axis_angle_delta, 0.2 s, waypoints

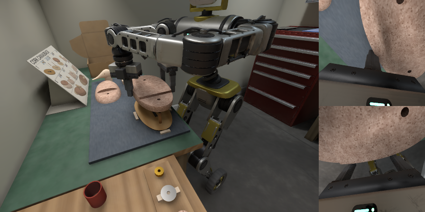R 259 -4 932, 1 1 -100, -31 -95 -1, 100. L 418 -48 930, -1 1 -100, -59 81 1, 0. Base. Camera 629 454 1197, -48 -69 -54, -80 60 -6

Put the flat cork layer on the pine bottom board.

right position: 0.9 -0.2 -1.9; rotation: -0.63 -0.69 -0.36 1.8; gripper: 9.9
left position: -0.9 0.1 -2.1; rotation: 0.18 0.93 -0.32 1.1
base: 0.0 0.0 0.0
